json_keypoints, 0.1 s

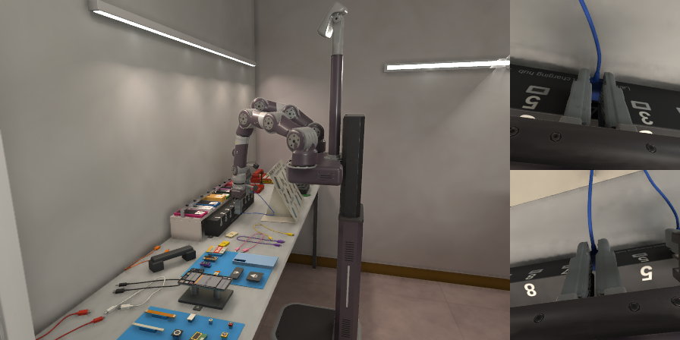R 404 -114 932, -24 0 -97, 0 100 0, 10. L 419 12 856, 4 0 -100, 0 100 0, 14. Base. Camera -157 1556 1408, 29 -94 -20, -96 -30 -1
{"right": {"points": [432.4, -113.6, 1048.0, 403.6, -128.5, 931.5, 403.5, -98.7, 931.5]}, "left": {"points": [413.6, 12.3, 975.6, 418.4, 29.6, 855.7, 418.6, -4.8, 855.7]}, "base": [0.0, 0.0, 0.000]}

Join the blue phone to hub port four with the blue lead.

{"right": {"points": [432.4, -113.4, 1048.0, 403.8, -123.7, 931.4, 403.8, -103.3, 931.4]}, "left": {"points": [414.3, 12.6, 975.7, 418.9, 34.9, 855.8, 419.0, -9.4, 855.8]}, "base": [0.1, 0.0, 0.000]}
